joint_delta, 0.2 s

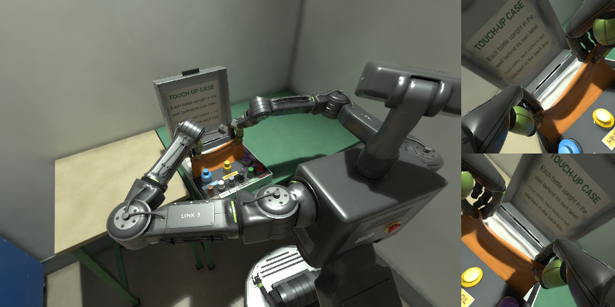R joints 94 0 -85 87 60 -80 69, 479 148 905, -1 0 -100, 94 35 -1, 0, tips 16 43 122, 22 57 125, 4 58 125, -13 54 122, -28 55 110. L joints 84 79 -74 123 71 -72 44, 444 321 904, -1 -1 -100, -100 4 1, 2, tips 16 -43 122, 20 -57 125, 4 -62 124, -12 -57 121, -28 -58 109. Torso joints 297. Base. Camera -190 411 1497, 69 -25 -68, -34 -94 -1

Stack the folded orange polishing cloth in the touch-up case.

R491499495484485519492501t500504499i499496499m500498499r500500500l500500500 L489491495483484520497498t500497499i500503499m500499500r500500500l500500500 B500500500
